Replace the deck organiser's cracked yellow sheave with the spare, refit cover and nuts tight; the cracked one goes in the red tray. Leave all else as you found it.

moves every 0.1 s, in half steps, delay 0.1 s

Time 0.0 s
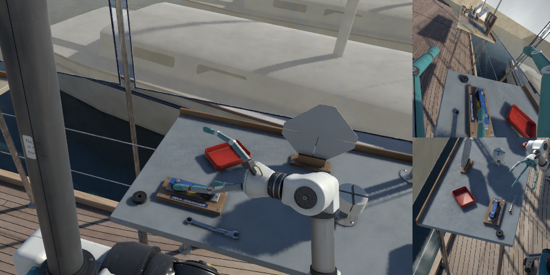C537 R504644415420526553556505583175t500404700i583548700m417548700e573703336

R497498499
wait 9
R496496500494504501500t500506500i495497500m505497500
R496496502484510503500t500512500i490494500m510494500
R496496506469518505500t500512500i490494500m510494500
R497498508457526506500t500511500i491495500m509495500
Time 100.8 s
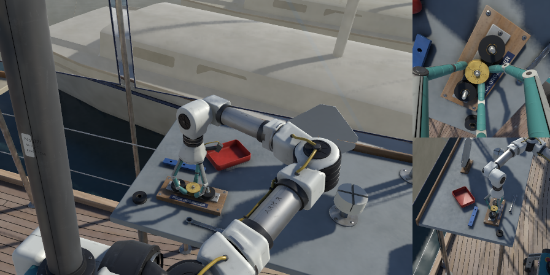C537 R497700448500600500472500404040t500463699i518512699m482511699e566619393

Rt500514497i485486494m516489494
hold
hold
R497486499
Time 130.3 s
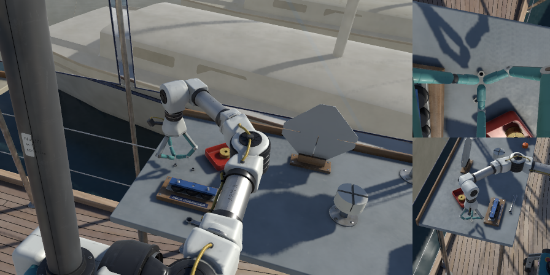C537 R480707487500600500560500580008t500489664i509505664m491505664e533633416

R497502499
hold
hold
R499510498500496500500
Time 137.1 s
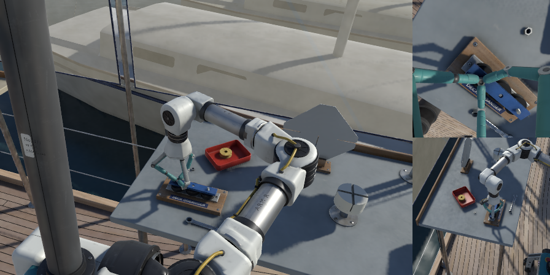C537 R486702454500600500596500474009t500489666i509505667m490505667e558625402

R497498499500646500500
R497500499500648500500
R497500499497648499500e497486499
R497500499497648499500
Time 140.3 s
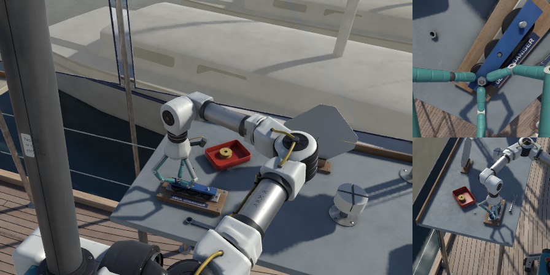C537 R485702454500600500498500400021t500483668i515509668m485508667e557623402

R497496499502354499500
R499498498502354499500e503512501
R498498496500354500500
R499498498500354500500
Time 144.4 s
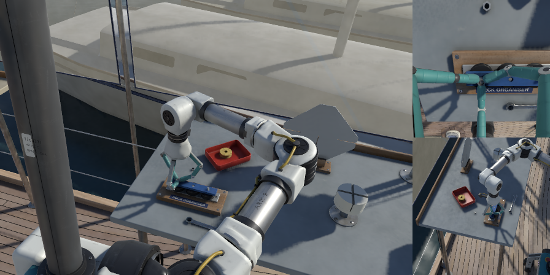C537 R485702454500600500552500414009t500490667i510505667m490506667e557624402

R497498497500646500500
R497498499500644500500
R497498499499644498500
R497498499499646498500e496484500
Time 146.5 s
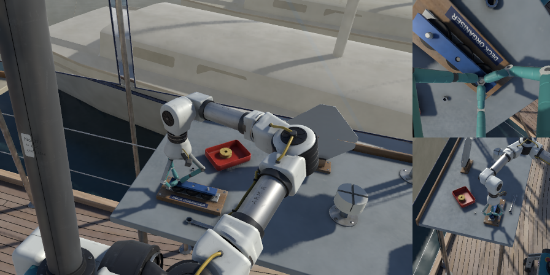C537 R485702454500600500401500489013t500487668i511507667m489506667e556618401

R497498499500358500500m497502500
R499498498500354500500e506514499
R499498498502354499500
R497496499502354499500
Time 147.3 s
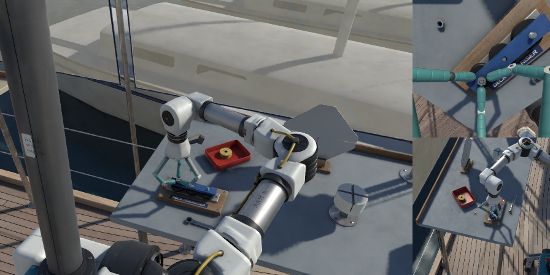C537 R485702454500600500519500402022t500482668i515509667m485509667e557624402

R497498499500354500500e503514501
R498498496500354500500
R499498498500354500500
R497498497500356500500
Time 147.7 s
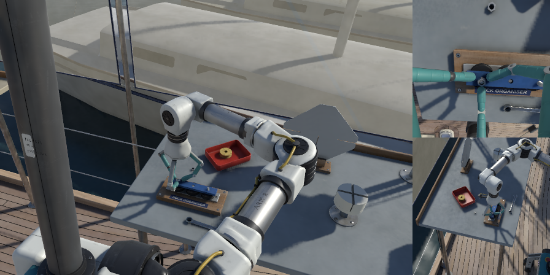C537 R485702454500600500586500448022t500482668i515509667m485509667e557626402

R497498499500356500500e504510498
R497498499500354500500
R497498499500354500500
R497498499500354500500
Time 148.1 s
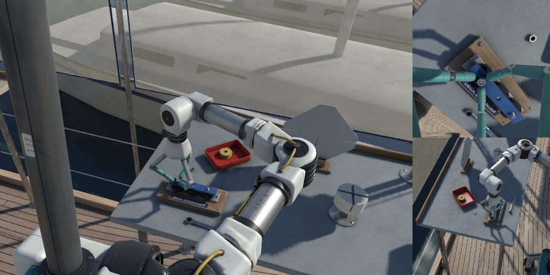C537 R485702454500600500598500518022t500482668i515509667m485509667e557627402

R497498499501354502500
R497498499501354502500
R498498496500354500500e504508498
R499498498500354500500
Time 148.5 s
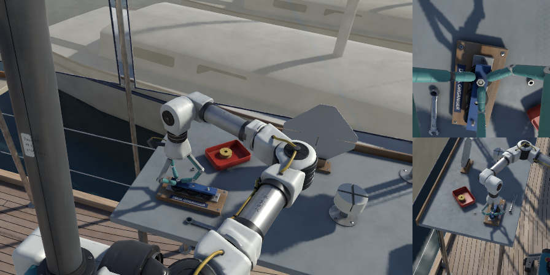C537 R485702454500600500543500591022t500482668i515509667m485509667e558630402

R497498499500362500500
R497498499500402500500
R497498499500446500500
hold
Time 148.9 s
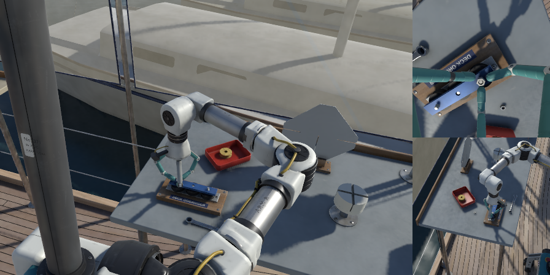C537 R485702454500600500477500597022t500482668i515509667m485509667e558630402

hold
hold
hold
R499498498502504499500t500506499i496497500m504497500
R499498498502506499500
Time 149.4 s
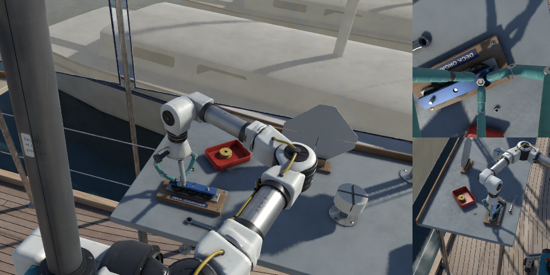C537 R485702454500600500469500595020t500483668i514508667m486508667e558631402

R499498498500510500500t500505500i496498500m504498500
R497498499500514500500t500505500i495498500m504498500
R497498499500526500500t500499500i496498500m504498500
R497498499500542500500t500501499i499500499m501500499
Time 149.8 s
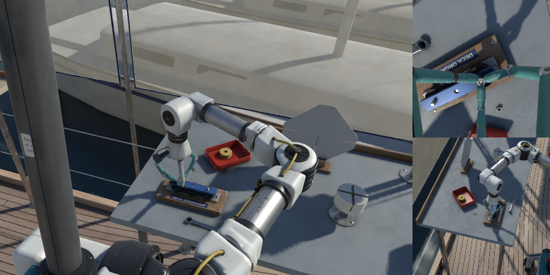C537 R485702454500600500477500597010t500488668i510505668m490506668e558630402

R497498499500576500500t500503497i497498497m503498497
R497498499500608500500t500506497i495498496m505497496e498492501
R497498499500632500500m505496497
R497496499499642498500
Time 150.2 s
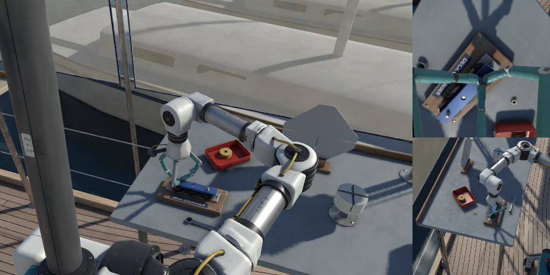C537 R485702454500600500529500596009t500489667i509505667m490506667e558629402

R497496499500646500500
R497496499500646500500e501488497
R497498499500646500500
R497498499500646500500
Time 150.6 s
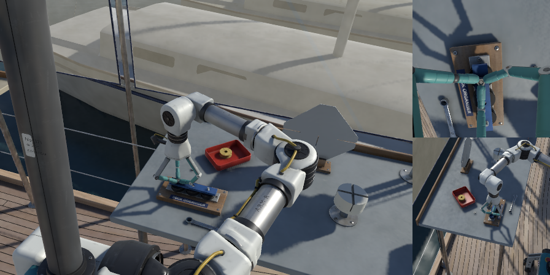C537 R485702454500600500586500552009t500489667i509505667m490506667e558628402

R497498499500646500500
R497498499500646500500
R497498499499646498500e499488498
R497498499499646498500
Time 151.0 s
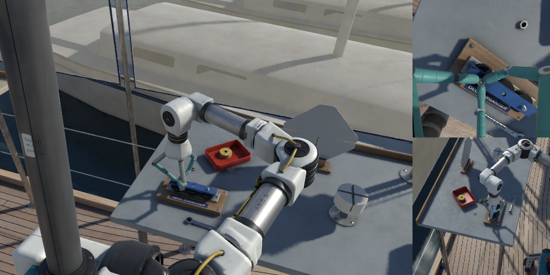C537 R485702454500600500592500461009t500489667i509506667m490506667e558626402

R497496499500646500500
R497496499500646500500
R497496499500646500500
R497498497500646500500e497484499
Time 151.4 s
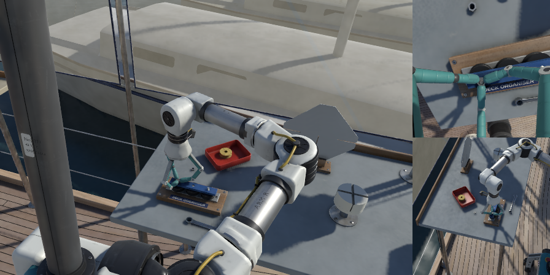C537 R486702454500600500533500405009t500489667i509506667m490506667e557624402

R497498497500644500500
R497498499500644500500
R497496499500646500500
R497496499497646499500
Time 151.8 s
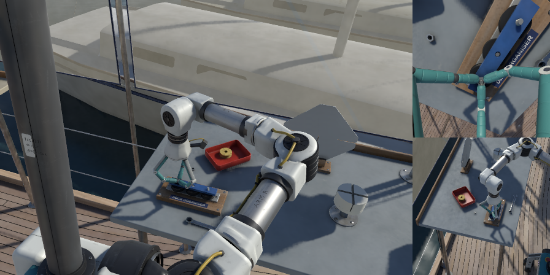C537 R486702454500600500452500412009t500489667i510506667m490506667e557621401

R497498499500646500500
R497498499500646500500e497480497
R497496499500646500500
R497496499500638500500
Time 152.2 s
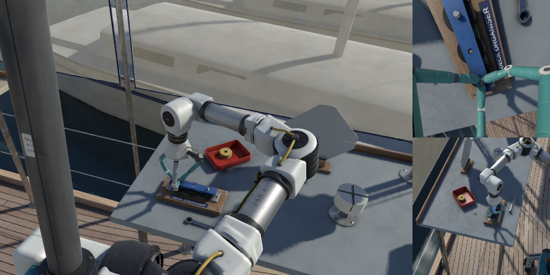C537 R486702454500600501403500477009t500489667i510506667m490506667e556618401

R497498499498600501500
R497498499
hold
R497498499499504498500
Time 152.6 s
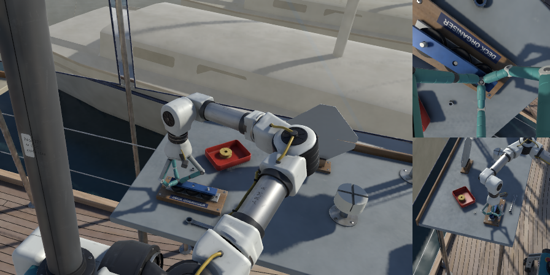C537 R485702454499600500402499521009t500489667i510506667m491506667e556617401

hold
hold
hold
R497496499500496500500t500502499i497498499m503498498
R497496499500490500500t500500501i499500500m501500500
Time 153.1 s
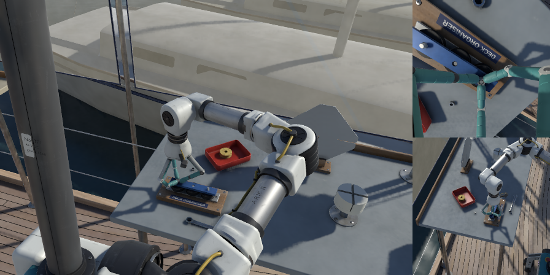C537 R486702454500600500402500521009t500489667i510506667m491505667e556617401

R497496499500474500500t500499500i501500500m499500500
R497496499500454500500t500498500i502501500m498501500
R497498499500418500500t500498499m498501500
R497498499500388500500t500497500i502502500m497502500
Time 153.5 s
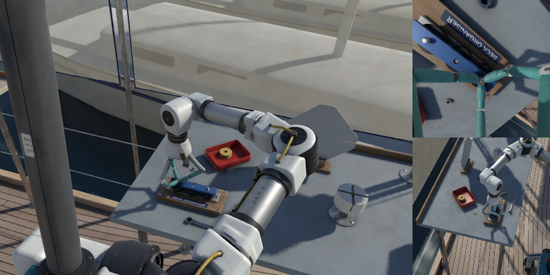C537 R485702454500600500400500509012t500487667i511506667m490506667e556617401

R497498499500366500500t500497500i503502500m497502500
R497498499500358500500m497502500e506514499
R498498496500354500500t500498500
R497498499502354499500
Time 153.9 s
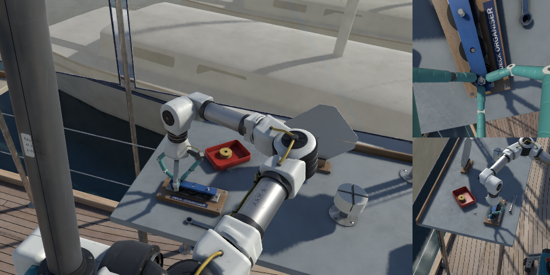C537 R485702454500600499424499435020t500484667i514508667m486508667e557620401

R497496499502354499500
R497498499502354499500
R498498496500354500500
R497498497500354500500
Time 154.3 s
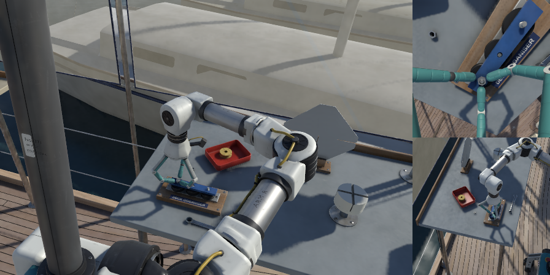C537 R485702454500600500498500400021t500483667i515508667m485509667e557623402

R497498499500354500500e503514501
R497498499500354500500
R497498499500354500500
R499498498500354500500
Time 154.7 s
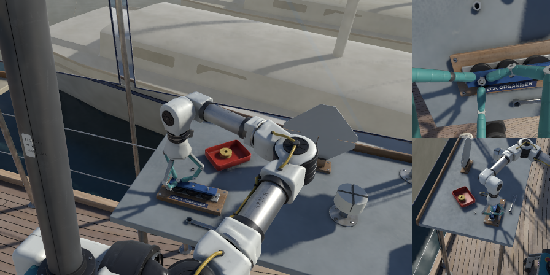C537 R485702454500600500573500432021t500483667i515508667m485509667e557625402

R499498498500356500500e505512498
R499498498500356500500
R497498499500354500500
R497498499500354500500
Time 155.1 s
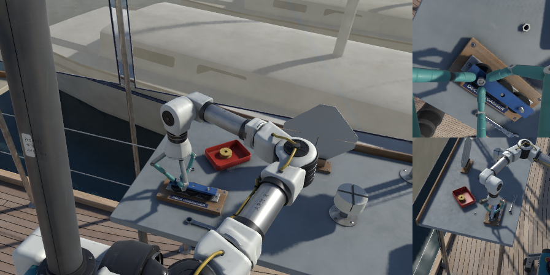C537 R485702454500600500600500508021t500483667i515508667m485509667e558627402

R497498499500354500500
R497498499500354500500e504508498
R497498499500354500500
R497498499500354500500
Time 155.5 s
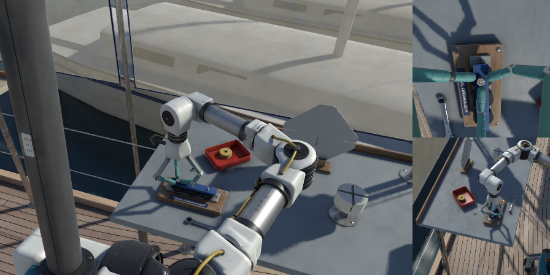C537 R485702454500600500560500580021t500483667i515508667m485509667e558629402

R497498499500354500500
R497498499500362500500
R499498498500402500500
R497498499500446500500
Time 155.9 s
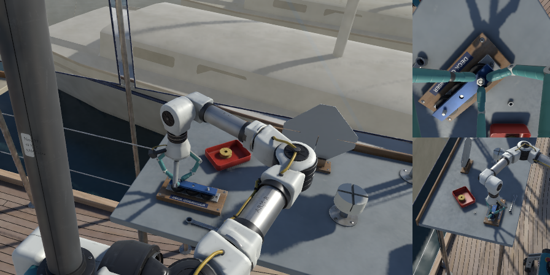C537 R485702454500600500483500599021t500483667i515508667m485509667e558631402

hold
hold
hold
hold
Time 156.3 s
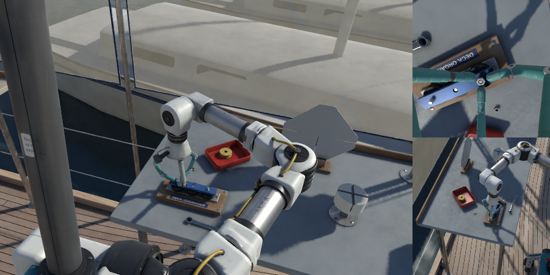C537 R485702454500600500469500595021t500483667i515508667m485509667e558631402

R498498496500504500500t500505500i496498500m504497500
R498498496500506500500
R498498496500510500500t500505500i496498500m504498500
R497498499500514500500t500505500i496497500m504498500
R497498499500526500500t500505500i496497500m504498500
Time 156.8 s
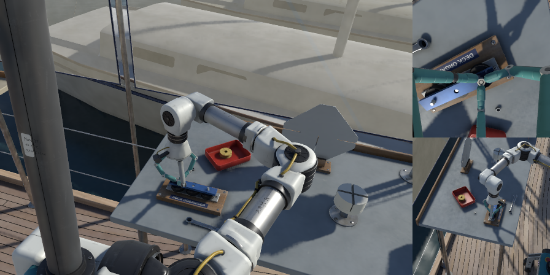C537 R485702453500600500474500596011t500488668i510506668m489506668e558631402

R497498499500542500500t500501499i499499499m501499499e500496500
R497498499500576500500t500503497i497499497m503498497
R497498499500608500500t500505496i494497496m506496496
R497498499500632500500t500505497
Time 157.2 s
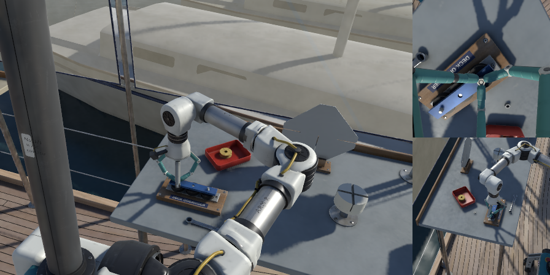C537 R485702454500600500510500599010t500489667i510505667m490506667e558630402

R497498499499642498500m505497497e501488497
R497498499499644498500
R497498499499646498500i495497497
R497498499500646500500
